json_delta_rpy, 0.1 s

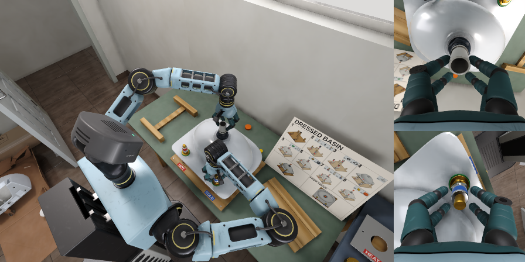R 351 -93 156, 0 0 -100, -86 50 0, 38, tips 19 -27 131, 19 27 131, -19 27 131, -19 -27 131. L 514 6 302, 0 0 -100, -20 98 0, 29, tips 18 23 131, 19 -23 131, -19 -20 130, -19 20 130. Base. Camera 86 -344 1013, 35 47 -81, 73 -68 -7

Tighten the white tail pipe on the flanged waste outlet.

{"left": {"position": {"x": 0.0, "y": -0.3, "z": 0.0}, "rotation": {"roll": 0.0, "pitch": 0.0, "yaw": -0.9}, "grip": 0.11, "thumb": {"thumb_x": 0.0, "thumb_y": -11.2, "thumb_z": -3.2}, "index": {"index_x": 0.0, "index_y": 16.4, "index_z": -5.3}, "middle": {"middle_x": 0.0, "middle_y": 10.3, "middle_z": -4.6}, "ring": {"ring_x": 0.0, "ring_y": -11.7, "ring_z": -5.6}}}
